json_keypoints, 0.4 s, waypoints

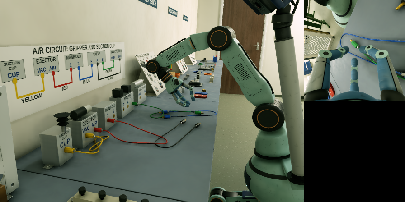R 336 -104 59, -71 1 -71, 71 0 -71, 31, tips 0 -23 146, 20 11 147, -21 12 146. Base. Camera 176 1053 371, 28 -92 -26, -96 -29 0
{"arm": {"points": [421.0, -104.5, 144.0, 318.2, -103.7, 77.1, 354.2, -103.5, 41.2], "thumb": [0.0, -23.3, 146.4], "index": [20.0, 11.2, 146.5], "middle": [-20.7, 12.0, 146.4]}, "base": [0.0, 0.0, 0.000]}

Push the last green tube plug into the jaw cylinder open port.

{"arm": {"points": [419.4, -104.8, 127.7, 316.4, -104.3, 61.1, 352.2, -104.1, 25.1], "thumb": [0.0, -22.9, 146.6], "index": [19.9, 10.9, 145.9], "middle": [-20.2, 11.6, 146.6]}, "base": [-0.7, 0.1, 0.000]}
